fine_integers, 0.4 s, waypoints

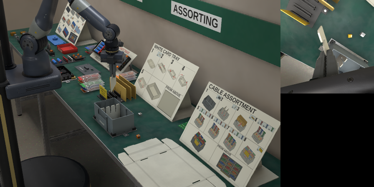R 359 -311 201, 2 2 -100, 77 -64 0, 2. Base. Camera -443 -1992 1000, 45 78 -44, 87 -50 0
35925,-31051,20056,-28346,-13280,-345,219,0,0,0

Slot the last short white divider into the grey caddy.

32233,-39547,22336,-30566,-6644,-243,19,3,-4,1
